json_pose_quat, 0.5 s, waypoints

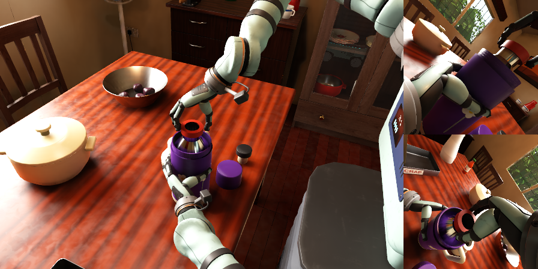R 450 -116 242, 0 0 -100, 92 38 0, 55, tips 13 6 105, 17 74 106, 3 73 105. L 447 -104 128, -4 -100 3, -100 4 0, 81, tips 13 12 102, 18 -98 99, 4 -98 102. Base. Camera 227 407 674, 28 -73 -63, -92 -38 4
{"right": {"position": [0.450, -0.116, 0.242], "rotation": [0.000, -0.555, -0.832, 0.000], "gripper": 0.055, "thumb": [0.013, 0.006, 0.105], "index": [0.017, 0.074, 0.106], "middle": [0.003, 0.073, 0.105]}, "left": {"position": [0.447, -0.104, 0.128], "rotation": [0.516, 0.483, -0.502, 0.499], "gripper": 0.081, "thumb": [0.013, 0.012, 0.102], "index": [0.018, -0.098, 0.099], "middle": [0.004, -0.098, 0.102]}, "base": [0.000, 0.000, 0.000]}

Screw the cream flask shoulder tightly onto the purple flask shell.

{"right": {"position": [0.493, -0.166, 0.275], "rotation": [0.000, -0.471, -0.882, 0.001], "gripper": 0.076, "thumb": [0.013, -0.005, 0.105], "index": [0.017, 0.084, 0.106], "middle": [0.003, 0.083, 0.105]}, "left": {"rotation": [0.516, 0.484, -0.501, 0.498], "thumb": [0.012, -0.032, 0.102], "index": [0.017, -0.075, 0.104], "middle": [0.004, -0.077, 0.105]}}
